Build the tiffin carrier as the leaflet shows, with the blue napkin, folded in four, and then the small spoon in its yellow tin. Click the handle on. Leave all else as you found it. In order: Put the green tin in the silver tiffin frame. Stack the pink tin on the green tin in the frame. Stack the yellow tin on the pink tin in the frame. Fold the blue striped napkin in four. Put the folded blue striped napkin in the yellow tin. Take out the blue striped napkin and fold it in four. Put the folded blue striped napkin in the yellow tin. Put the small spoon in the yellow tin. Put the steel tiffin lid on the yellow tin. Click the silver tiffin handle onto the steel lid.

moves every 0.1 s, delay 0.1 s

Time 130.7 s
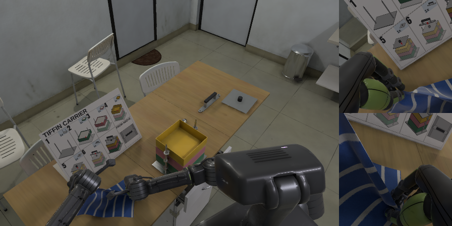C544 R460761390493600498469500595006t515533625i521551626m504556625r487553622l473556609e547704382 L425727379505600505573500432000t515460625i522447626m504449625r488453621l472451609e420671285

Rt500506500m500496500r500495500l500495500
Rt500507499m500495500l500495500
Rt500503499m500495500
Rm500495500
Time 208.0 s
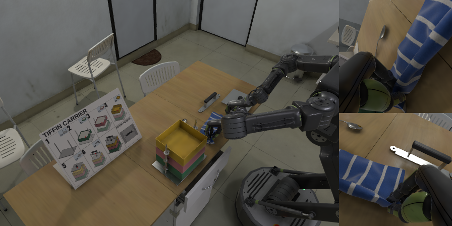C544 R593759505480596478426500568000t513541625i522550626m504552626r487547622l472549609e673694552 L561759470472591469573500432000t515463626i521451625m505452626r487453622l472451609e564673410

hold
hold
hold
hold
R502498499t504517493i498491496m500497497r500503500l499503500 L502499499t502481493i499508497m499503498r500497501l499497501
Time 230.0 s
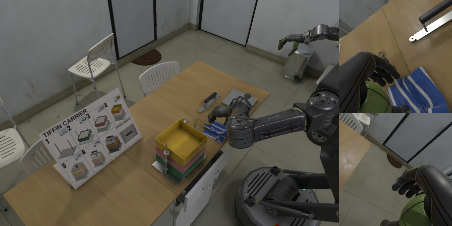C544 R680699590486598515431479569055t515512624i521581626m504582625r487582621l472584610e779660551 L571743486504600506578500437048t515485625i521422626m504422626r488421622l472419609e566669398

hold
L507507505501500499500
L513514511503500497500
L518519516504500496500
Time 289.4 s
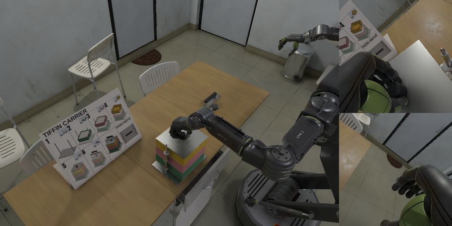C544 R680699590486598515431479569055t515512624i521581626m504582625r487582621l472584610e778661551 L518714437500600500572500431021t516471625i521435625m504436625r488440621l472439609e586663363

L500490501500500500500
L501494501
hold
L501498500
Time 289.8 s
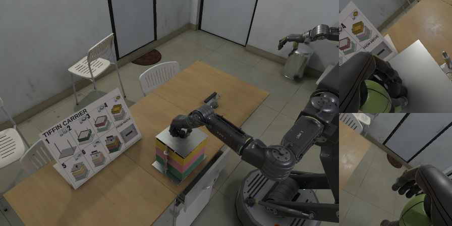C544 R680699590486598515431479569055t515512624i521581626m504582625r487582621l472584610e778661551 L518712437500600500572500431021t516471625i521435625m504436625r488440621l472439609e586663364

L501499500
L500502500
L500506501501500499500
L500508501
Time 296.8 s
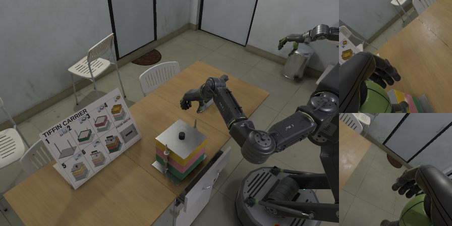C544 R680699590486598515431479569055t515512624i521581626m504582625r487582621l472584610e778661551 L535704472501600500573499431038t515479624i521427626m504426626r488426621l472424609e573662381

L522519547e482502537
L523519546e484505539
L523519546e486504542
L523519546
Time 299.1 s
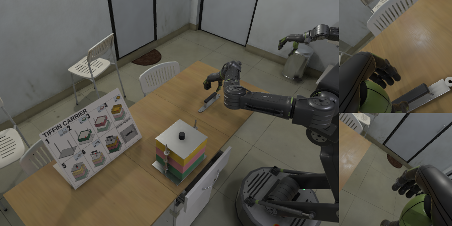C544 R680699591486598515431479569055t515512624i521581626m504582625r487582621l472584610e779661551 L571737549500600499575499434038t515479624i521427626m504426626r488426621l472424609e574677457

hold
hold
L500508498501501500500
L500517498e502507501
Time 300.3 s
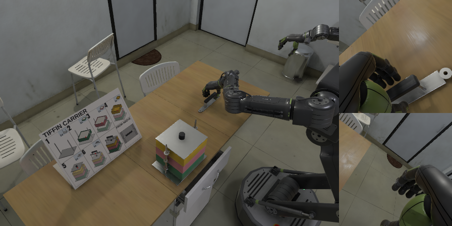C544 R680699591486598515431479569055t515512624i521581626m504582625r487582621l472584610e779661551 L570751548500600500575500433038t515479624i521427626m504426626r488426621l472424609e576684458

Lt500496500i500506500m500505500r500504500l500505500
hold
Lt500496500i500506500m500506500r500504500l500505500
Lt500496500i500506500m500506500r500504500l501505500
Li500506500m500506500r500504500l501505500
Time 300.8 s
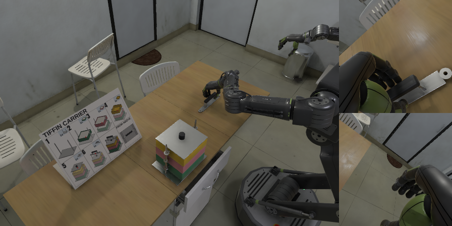C544 R680699591486598515431479569055t515512624i521581626m504582625r487582621l472584610e779661551 L570751548500600500575500433026t516475624i521434626m504433626r488431621l472430609e576684458

Lt499496500i500506500m500506500r500504500l500505500
Lt499496500i500507500m500506500r500504500l500505500
Lt500496500i500501499m500506499r500504500l500505500
Lt500499500i499503499m500501499r500506500l500507500
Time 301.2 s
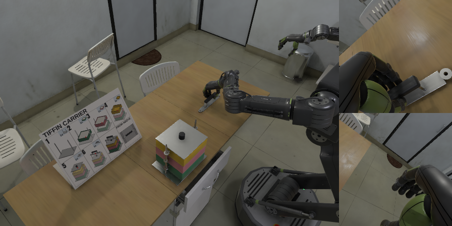C544 R680699591486598515431479569055t515512624i521581626m504582625r487582621l472584610e779661551 L570751549500600500575500433018t515472625i522440626m504439626r488436621l472437609e576684458

Lt501493498i499505498m500501499r500509500l500507500
Lt501486496i499509498m500503498
Lt502482494i500510497m500505498r500502499
Lr500503499
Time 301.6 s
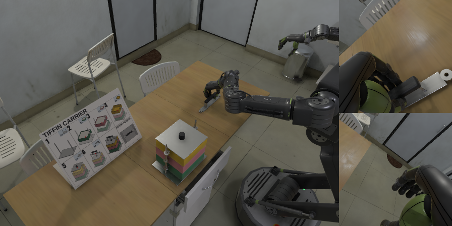C544 R680699591486598515431479569055t515512624i521581626m504582625r487582621l472584610e779661551 L570751548500600500575500433016t515471624i521441626m504440625r487441622l472443609e576684458

Lt502482495l500501500
Li499510497r500502499
Lr500503499
Ll500502500
L500493498
L500484497
L497475493
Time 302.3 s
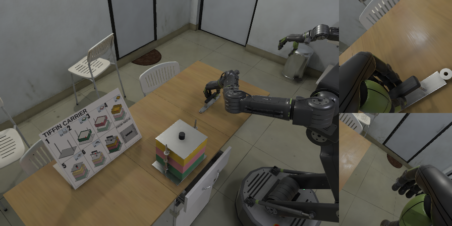C544 R680699591486598515431480569055t515512624i521581626m504582625r487582621l472584610e779661551 L570749548500600500574500433015t516471624i521441626m504440625r487441622l472445609e575682457

L494471486
L489469476t500483495r501503499
L484468467e482480466
L482469460e483481462
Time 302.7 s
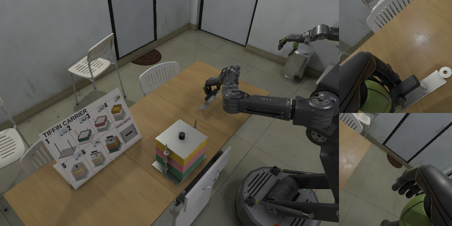C544 R680699591486598515431479569055t515512624i521581626m504582625r487582621l472584610e779661550 L567738541500600500575500433015t516471624i521441626m504440625r487441622l472445609e569676447

L481469459500501500500e485481458
L481469459
L481469459
L482467460
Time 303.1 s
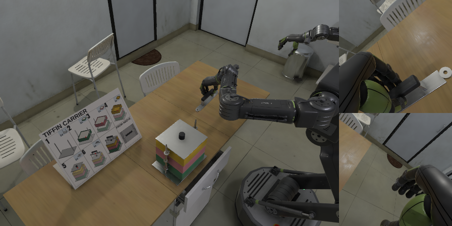C544 R680699590486598515431479569055t515512624i521581626m504582625r487582621l472584610e779662550 L559725524500600501574501433015t516471624i521441626m504440625r488441622l472445609e564669428

L482468460
L481468459t499483494
L481469459e502486459
L481469459e505486460
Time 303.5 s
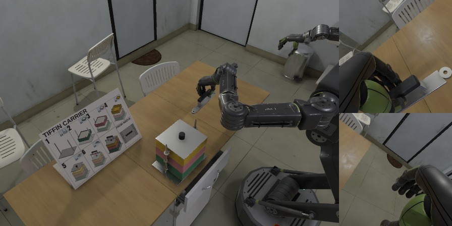C544 R680699591486598515431479569055t515512624i521581626m504582625r487582621l472584610e779661550 L551712507500600501574501433015t515471624i521441626m504440625r488441622l472445609e563663410

Re500498500 L481469459500501500500e507489462
L481472458e509494463
L481474457e511495465
L480477456e513495464
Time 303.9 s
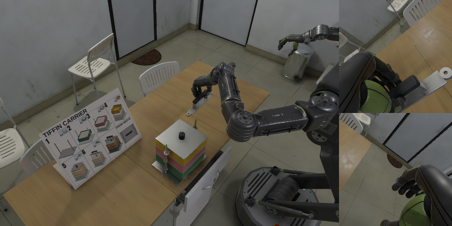C544 R680699590486598515431479569055t515512624i521581626m504582625r487582621l472584610e779661550 L543700489500600501574501432015t515471624i521441626m504440625r488441622l472445609e567660393

L479479455
L478481454500501499500
L479483453
L479483453
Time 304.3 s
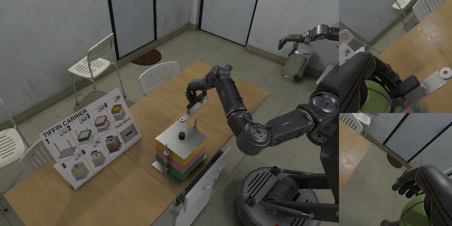C544 R680699590486598515431479569055t515512624i521581626m504582625r487582621l472584610e779661551 L533692470501600501573500432015t515470624i521441626m504440625r488441622l472445609e574660379

L479485453t498483495m500503499r500504498
L479490454
L480498456
L483504462
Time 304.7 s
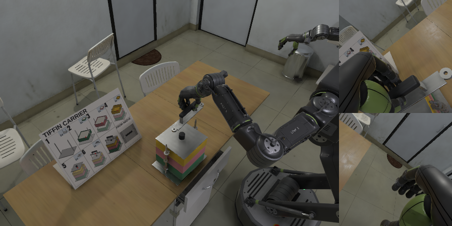C544 R680699590486598515431479569055t515512624i521581626m504582625r487582621l472584610e778661551 L524687450501600501573500432015t515471624i521441626m504440625r487441622l472445609e581661370

L487507472499501501500
L493505484
L498502494
L500499499
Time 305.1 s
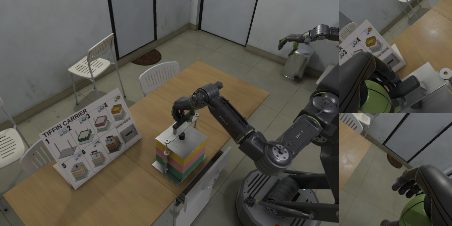C544 R680699590486598515431479569055t515512624i521581626m504582625r487582621l472584610e778661551 L519690439500600500572500431015t515471624i521441626m504440625r487441622l472445609e583662366

hold
hold
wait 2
L502498501
L502498502
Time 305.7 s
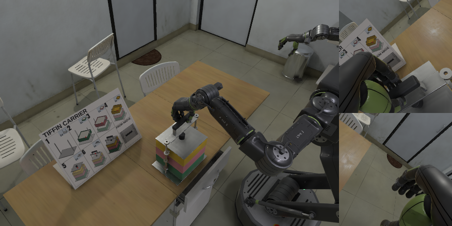C544 R680699590486598515431479569055t515512624i521581626m504582625r487582621l472584610e778661551 L519690439500600500572500431015t515471624i521441626m504440625r487441622l472445609e583662366

hold
hold
hold
L500505502499501499500
L499510503497502499500
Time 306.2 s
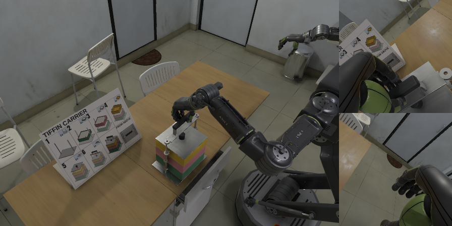C544 R680699590486598515431479569055t515512624i521581626m504582625r487582621l472584610e778661551 L520690440500600500572500431015t515471624i521441626m504440625r487441622l472445609e583662367

L499508503
L500502502499501500500
L501498500
hold
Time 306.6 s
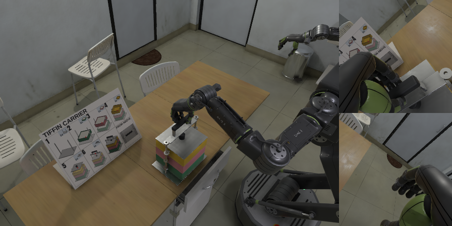C544 R679699590486598515431479569055t515512624i521581626m504582625r487582621l472584610e778661551 L519693441501600497571497429015t515471624i521441626m504440625r487441622l472445609e582662368

hold
hold
L501503500
L501507501
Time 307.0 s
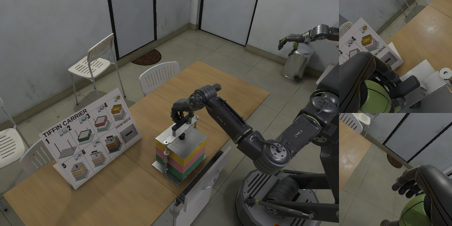C544 R680699590486598515431479569055t515512624i521581626m504582625r487582621l472584610e778661551 L519694440501600497571497429015t515471624i521441626m504440625r487441622l472445609e582662368

L501509500
L501508500
hold
L501500500499500501500
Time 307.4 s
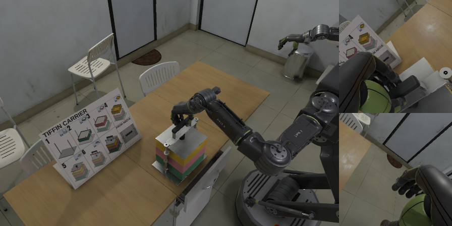C544 R680699590486598515431479569055t515512624i521581626m504582625r487582621l472584610e778661551 L519698441501600497571497429015t515471624i521441626m504440625r487441622l472445609e583662367

hold
hold
L500502500500500500500t499479493i500512495m500504499r501505498
L500506500t502466486i499519492m500508497r501507497
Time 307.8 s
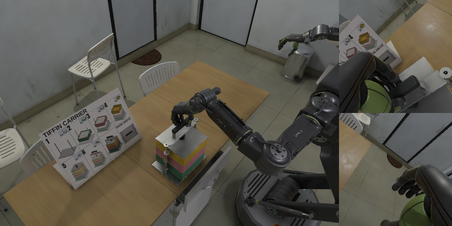C544 R680699590486598515431479569055t515512624i521581626m504582625r487582621l472584610e778661551 L519698441501600497571497429015t515471624i521441626m504440625r487441622l472445609e583662367

L501509500t503459480i499523489m501510496r501508496
L500510499t503458479r501506497
L500513499t504457478i500524489m501510496l501503499
L499516499
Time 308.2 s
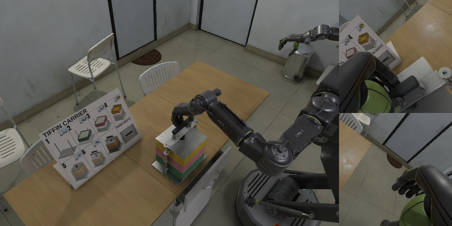C544 R680699590485598515431479569055t515512624i521581626m504582625r487582621l472584610e779661551 L520699441499600498571499429014t514470624i518442625m504442625r488442621l472445609e583662367

L499517499t507457478i502525489m500512495r500504499
hold
hold
L499510499
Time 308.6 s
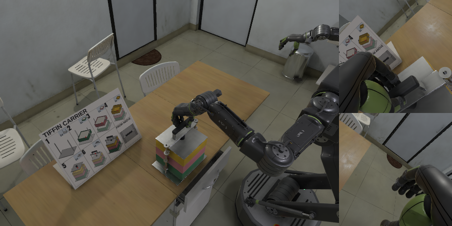C544 R680699590485598515431479569055t515512624i521581626m504582625r487582621l472584610e778661551 L520700441499600498571499429013t514471624i519442625m503442625r487442621l472446609e583662367

L499505499
L499501499
L499497499
L499496499
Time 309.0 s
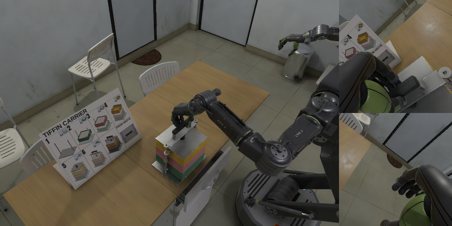C544 R680699590486598515431479569055t515512624i521581626m504582625r487582621l472584610e779661551 L520699441501600497570497429014t515470624i520442626m503442625r487442621l472447609e583662367

hold
Lr501505498l500501500
hold
L501498500500500500500
Lm501512494l499500500
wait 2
L500499500t505462482i500522490m501510495r501504499
Lt501483495i500509497m501504498r500502499
Lt500501500i499499500m500499500r500499500l500499500
L501499500t500503500i498497500m500497500r500497500l499497500
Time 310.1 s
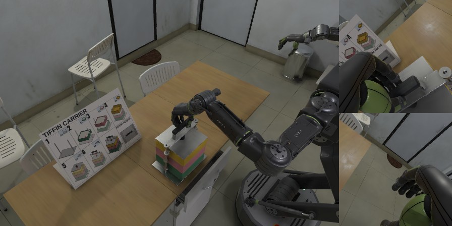C544 R680699590486598515431479569055t515512624i521581626m504582625r487582621l472584610e778661551 L519699441501600497570497429016t515472624i520441626m504441625r487442621l472447609e583662367

Lt500504500i499495500m499495500r500495500l500496500
Ll500495500
Lr500497500
Lt500498500i501498500m501498500r500498500l500492500
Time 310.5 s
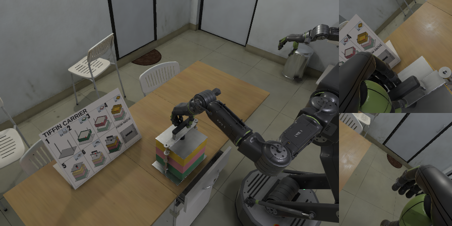C544 R680699590486598515431479569055t515512624i521581626m504582625r487582621l472584610e778661551 L520699441501600497570497429024t515475624i519436626m503436625r487437621l472442609e583662367

Lt500500499i501496500m501496500r500495500l500492500
L500492500t500509500i501487500m501487500r500486500l499485501
L499484499r500488500l500487501
L500476499m500491500r500491500l500487500
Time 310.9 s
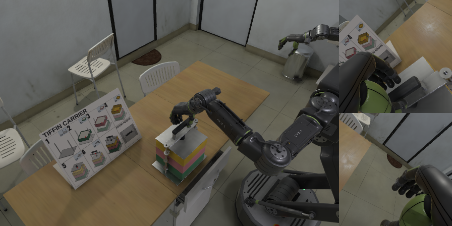C544 R680699590486598515431479569055t515512624i521581626m504582625r487582621l472584610e778661551 L519696440501600497570497429040t515481624i520426626m504426625r487426621l472427610e582662367

L502471499t500501500i501499499m500499500r500499500l501495499
L513470495t500510500i501489500m500489500r500489500l500487499
L528473489t500512500i501487500m500487500r500487500l500487499
L539479483
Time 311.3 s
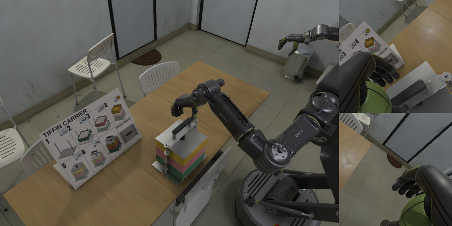C544 R679699590486598515431479569055t515512624i521581626m504582625r487582621l472584610e778661551 L525684438501600497570497429060t515490625i521415626m504415626r487415622l472412609e584661366

L543485481
L543488481
L541489482
L533491486e519507487
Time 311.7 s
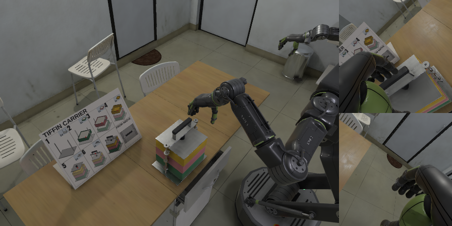C544 R680699590486598515431479569055t515512624i521581626m504582625r487582621l472584610e779661551 L543679430500600497571498429070t515495624i521411626m504411625r487411621l472408608e594663356

L523494491e511507493
L512497495500500499500
hold
L500500500
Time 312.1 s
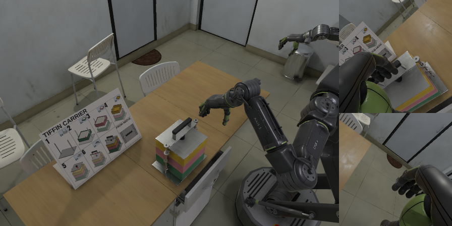C544 R680699590486598515431479569055t515512624i521581626m504582625r487582621l472584610e779661551 L549677427500600497571498429070t515495624i521411626m504411625r487411621l472409608e598665354

hold
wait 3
L499500501
hold
hold
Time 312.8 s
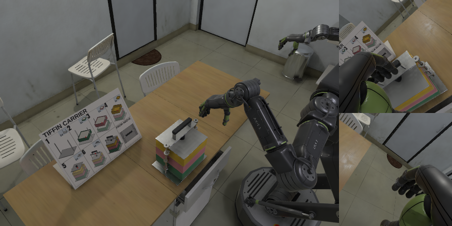C544 R680699590486598515431479569055t515512624i521581626m504582625r487582621l472584610e778661551 L549677428501600497571497429070t515495624i521411626m504411625r487411621l472409608e597665354

hold
hold
hold
hold
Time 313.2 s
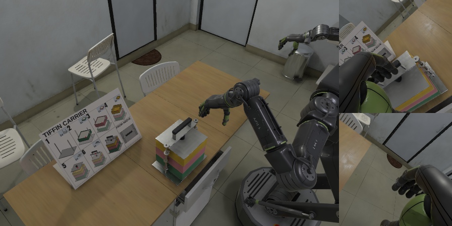C544 R680699590486598515431479569055t515512624i521581626m504582625r487582621l472584610e778661551 L549677428501600497571497429070t515495624i521411626m504411625r487411621l472409608e597665354

hold
hold
hold
hold
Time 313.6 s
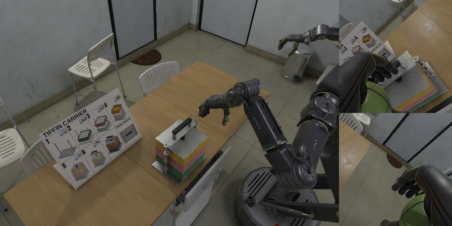C544 R680699590486598515431479569055t515512624i521581626m504582625r487582621l472584610e778661551 L549677428501600497571497429070t515495624i521411626m504411625r487411621l472409608e597665354

done
